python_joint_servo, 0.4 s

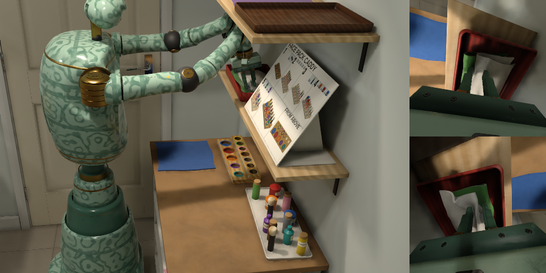R joints 95 -2 -51 44 98 -131 -7, 641 -60 1183, 25 1 -97, -97 0 -25, 22. L joints 94 6 -52 53 104 -136 -2, 637 105 1188, 26 1 -97, 97 0 26, 22. Torso joints 374. Base. Camera 154 -1751 1896, 16 86 -48, 99 -16 4
right.servo_j([1.660, -0.032, -0.884, 0.771, 1.711, -2.280, -0.127])
right.gripper.move(0.022)
left.servo_j([1.638, 0.098, -0.902, 0.925, 1.820, -2.382, -0.044])
left.gripper.move(0.022)
torso.move(0.374)
base.move(0.000, 0.000, 0.000)

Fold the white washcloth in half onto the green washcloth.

right.servo_j([1.674, -0.022, -0.878, 0.798, 1.739, -2.312, -0.093])
left.servo_j([1.661, 0.101, -0.911, 0.937, 1.855, -2.415, -0.002])
